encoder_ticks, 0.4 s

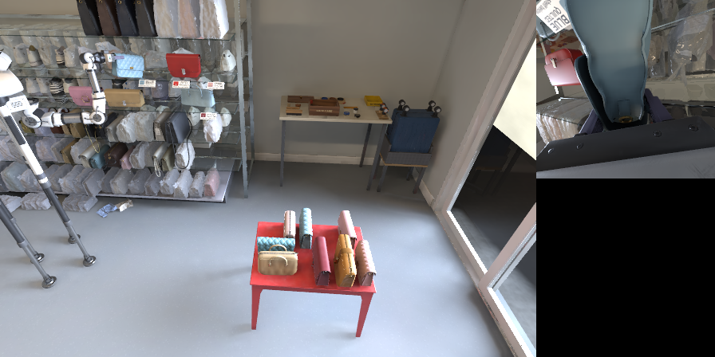R joints 32 79 -18 104 44 -90 9, 835 -41 1423, 95 24 -18, -26 96 -9, 60. Torso joints 678. Base. Camera 13 -2250 1969, 58 56 -59, 70 -72 1
2409,2941,1846,3228,2543,1025,2146,60,678,0,0,2048

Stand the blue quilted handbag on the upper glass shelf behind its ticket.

2400,2938,1792,3272,2441,990,2231,51,678,0,0,2048
